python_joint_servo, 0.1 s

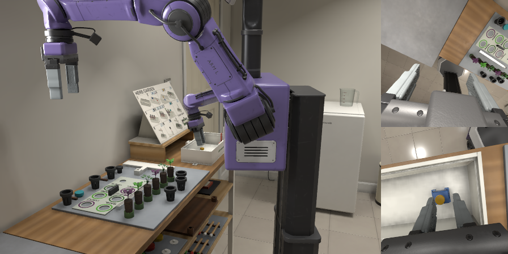R joints 91 110 70 90 -59 -103 29, 232 -649 94, -24 7 -97, 29 96 0, 34. L joints 154 13 22 69 15 -110 51, 544 218 485, 0 0 -100, 0 -100 0, 94. Torso joints 821. Base. Camera 153 1105 613, 7 -97 -24, -100 -7 -1
right.servo_j([1.583, 1.926, 1.226, 1.574, -1.028, -1.798, 0.509])
right.gripper.move(0.034)
left.servo_j([2.690, 0.221, 0.392, 1.200, 0.267, -1.928, 0.896])
left.gripper.move(0.094)
torso.move(0.821)
base.move(0.000, 0.000, 0.000)

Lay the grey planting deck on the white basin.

right.servo_j([1.572, 1.900, 1.316, 1.764, -1.003, -1.893, 0.630])
left.servo_j([2.686, 0.220, 0.393, 1.195, 0.268, -1.929, 0.895])
